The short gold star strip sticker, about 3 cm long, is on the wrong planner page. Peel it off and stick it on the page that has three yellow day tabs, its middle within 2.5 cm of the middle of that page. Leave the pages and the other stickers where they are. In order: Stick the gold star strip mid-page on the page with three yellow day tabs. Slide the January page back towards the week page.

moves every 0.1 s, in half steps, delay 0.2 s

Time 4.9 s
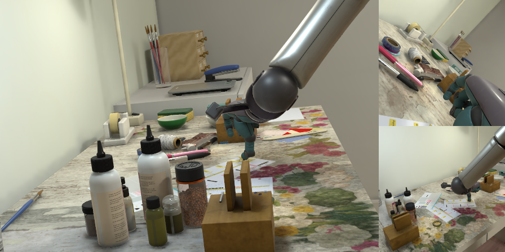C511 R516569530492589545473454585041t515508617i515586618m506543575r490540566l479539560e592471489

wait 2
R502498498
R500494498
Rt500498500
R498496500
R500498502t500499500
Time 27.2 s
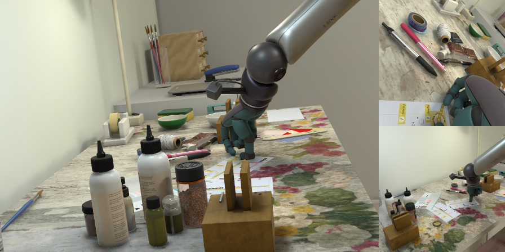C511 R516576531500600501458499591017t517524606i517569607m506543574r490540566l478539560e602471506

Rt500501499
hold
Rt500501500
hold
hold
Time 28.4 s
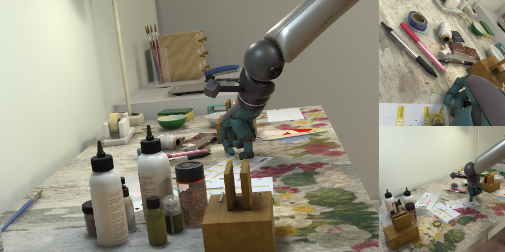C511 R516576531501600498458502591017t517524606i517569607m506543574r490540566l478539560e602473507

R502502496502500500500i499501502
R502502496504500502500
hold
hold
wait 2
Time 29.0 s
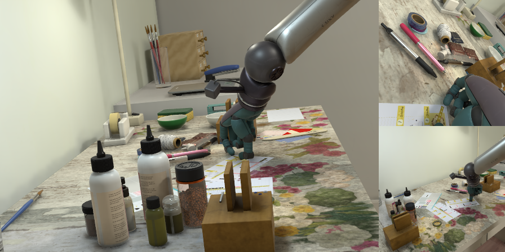C511 R516576531500600500458500591017t517524606i517569607m506543574r490540566l478539560e602472507

Rt500502500i500500501
R504504496500500500500t500503499i500498499m500500499r500500499l501500499
Rt500505499i501495499m500500497r500500497l501500497
Rt500506498i501494498
Rm500500497r500500497l501500497
Rt501505499i501496499m500500497r500500497l501500497
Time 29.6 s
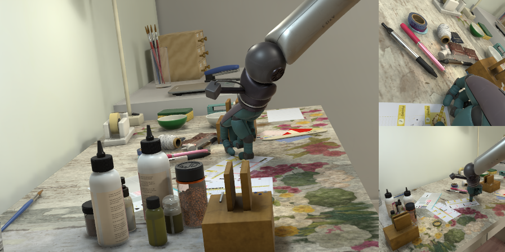C511 R516576531500600500458499591014t517526606i517567607m506544572r490540564l479539558e602472506

R502500500t501504500m500500497r500500497
Rt501504500i500498500m500500497r500500497l500500498
Ri500499501m500500497r500500497l500500498
Rt500501501i499501502m500500497
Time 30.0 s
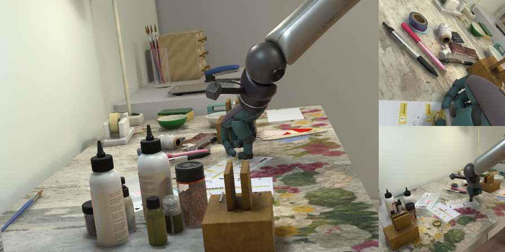C511 R516577531500600500458500591007t517530605i519562605m506544569r491540561l480539555e602472506

Rt500499501i499502502m500500499r499502500l500501500
Rt500499501m500500503r499501503l500501502
R502498502m500500504l500500503
R504494500m500500505r500500504l500500503
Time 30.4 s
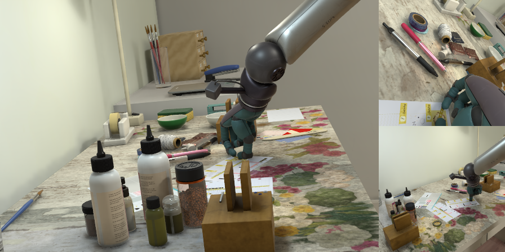C511 R516576531500600500458500591007t517531606i518562607m506544566r490541559l479540554e602472506

Rt500495502i499506501m500500505r500499505l500499504
R502494500498500498500t500495500i499506500m500500502
Rt500495500i499505500m500500502r500500502l500500502
R500496502m500500502r500500501
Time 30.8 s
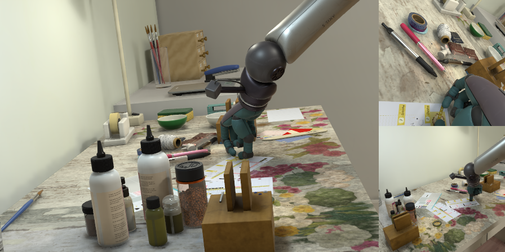C511 R516576531500600500458500591012t517528607i517566608m506543572r490540565l478539558e602472506

Rt500499500
R502498500
Rt500501500
hold
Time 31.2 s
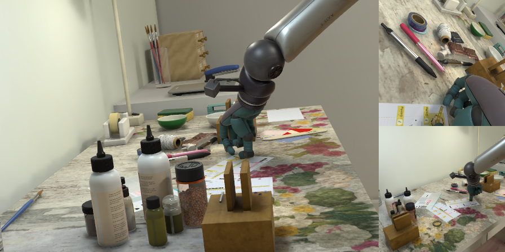C511 R516576531501600499458501591016t517525607i517569608m506543574r490540566l478539559e602472507

hold
R502498496t500502499i500498499
R504500496502500502500t500504498i501496498m500500498r500500498l501500499
Rt500501500i500498500m500500499r500501500l501500500
R504500496t500504499i500496499m500500498r500500498l501500499
Rt500500501i500500501m500500501r500500501l500500501
Rt500499501i500501501
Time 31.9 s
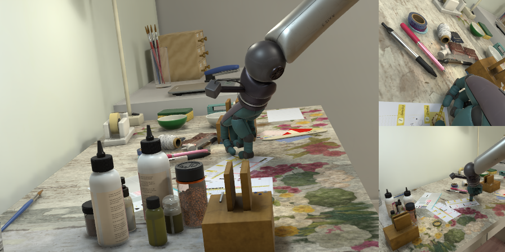C511 R516576531500600500458500591012t517528606i518566606m506543573r490540565l479539559e602472507

hold
hold
R502498498t500499500i500501500
R502498496
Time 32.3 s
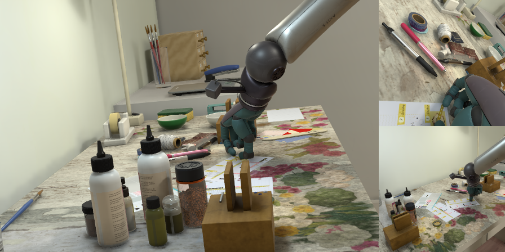C511 R516576531500600500458500591013t517527607i518567607m506543574r490540566l479539560e602472506

R502500496
R502502496
hold
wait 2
Ri499500501
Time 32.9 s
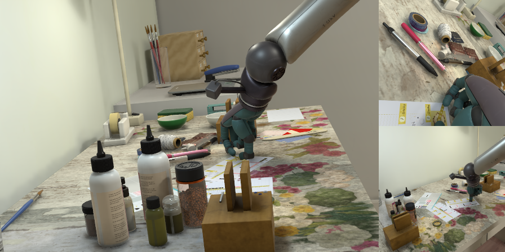C511 R516576530500600500458500591014t517527606i518567607m506543574r490540566l479539560e602472506

hold
hold
Rt500503500i500497501
R504502498t500503499i500498499r500500499l500500499
Rt501505498i501496498m500500497r500500497l500500497
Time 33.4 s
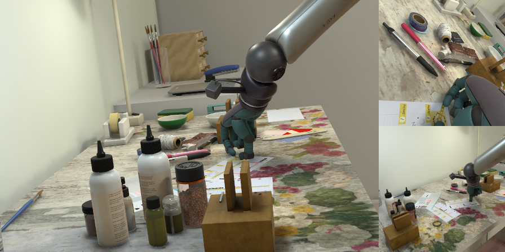C511 R516576530500600500458500591013t517527606i517567607m506543574r490540566l479539560e602472506

R504504498t501504498i501496498l501500497
Rm500500497r500500497
Rt500501500i500499500m500500497r500500497l501501498
R502500498t500501500i500498500m500500497l500500498
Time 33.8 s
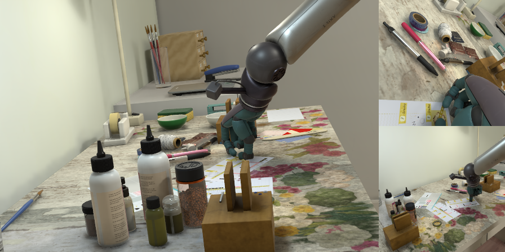C511 R516577530500600500458500591008t518531605i518564606m507543572r490540564l479539557e602472506

Rt500502500m500500497r500500497l500500498
Rm500500497r500501498l500500498
Rt500502500i500498501r500501498l500501498
Ri500499501m500501498
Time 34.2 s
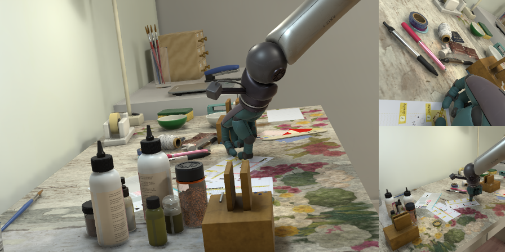C511 R516577530500600500458500591006t518532605i518562606m507543568r490540561l479540555e602472506

Rt500501500m500501500r500501500
Rt500501500i500500501m500500502r500501501l500500501
Rm500500503r500500502l500499502
Rm500500503r500499503l501499503
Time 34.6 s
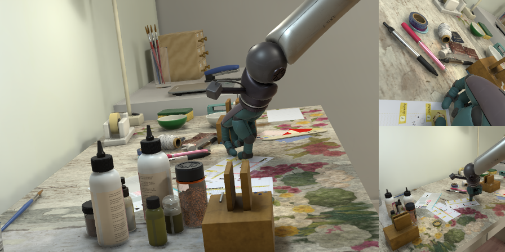C511 R516577530500600500458500591006t518532606i518562606m507544566r490541559l478541553e602472506

R502500500t500500501m500500503r500500502l500500502
R502496500i500501501m500500503r500500502l500500502
R502494500t500499500r500499503l500500502
R502492498t500499500m500500502r500499503
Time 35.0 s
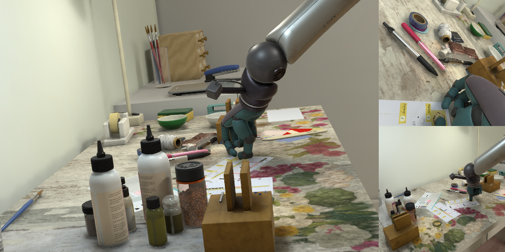C511 R516576530500600500458500591005t518532606i518562607m507544569r490541562l479540556e602472506

R502490498t500499500m500500503l500500502
Rt500499500r500500502
hold
hold
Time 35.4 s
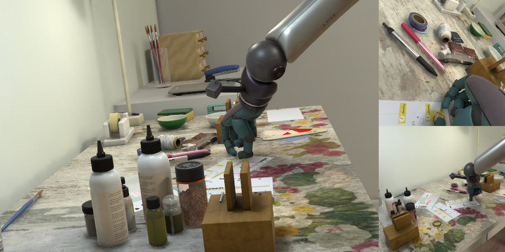C511 R516576530500600500458500591007t518532606i518563608m507544573r490540565l478540558e602471506

Rl501499501
Rt500499501
hold
hold
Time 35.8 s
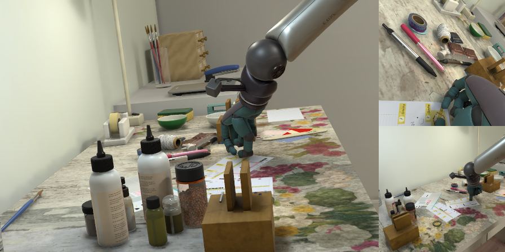C511 R516575530500600500458500591007t518531606i518563608m507544574r490540566l478539559e602471506

R498498504
R497498508
R495496512
R495494512t500501499
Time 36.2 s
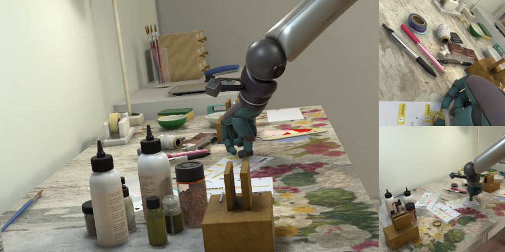C511 R516575531500600500458500591008t518530607i518563608m507544574r491540566l479539560e602471506

R497488510
R496486506
R498488502
hold
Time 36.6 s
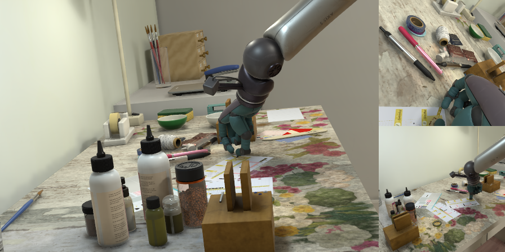C511 R515574532500600500458500591008t518530606i518563608m507544574r491540566l479539560e602472507

R502494498
hold
hold
hold
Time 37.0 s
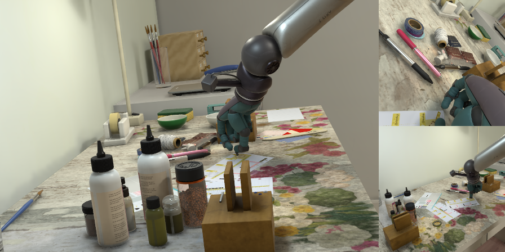C511 R515573533500600500458500591007t518531606i518563608m507544574r491540566l479539560e603471507

R504502494t499501500e495498492
R507506489
R509508485
R509508487
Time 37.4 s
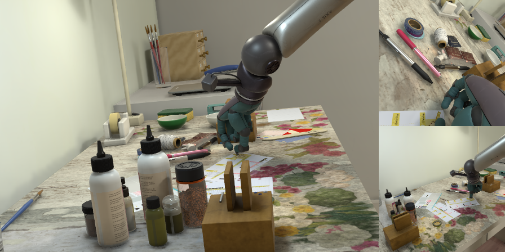C511 R515573533500600500458500591007t517531606i518563608m507544574r491540566l479539560e603471507

R507506489t500500501
hold
Rt501499500
hold
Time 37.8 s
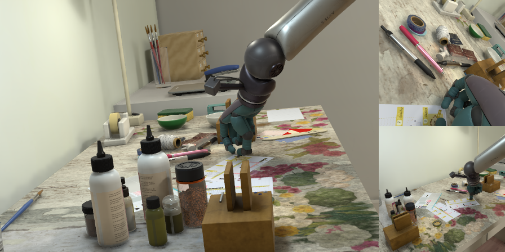C511 R516575531500600500458500591007t517532606i518563608m507544574r491540566l479539560e602471506

hold
hold
hold
R507498489
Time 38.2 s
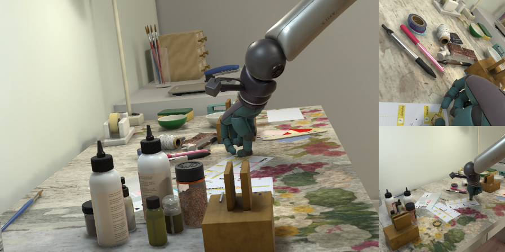C511 R516575531500600500458500591007t518531606i518563608m507544574r491540566l479539560e602471506

R511496479
R514496473
R514498473
R511502479
